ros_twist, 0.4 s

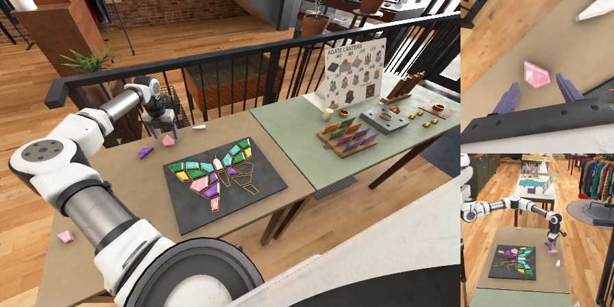R 852 4 49, -1 0 -100, -42 -91 1, 75. Base. Camera 241 -31 574, 59 -26 -76, -40 -92 0

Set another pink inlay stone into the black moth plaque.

twist: {linear: {x: 0.003, y: 0.004, z: -0.012}, angular: {x: 0.00, y: 0.00, z: 0.00}}
gripper: {position: 0.075}
cmd_vel: {linear: {x: 0.000, y: 0.000}, angular: {z: 0.000}}
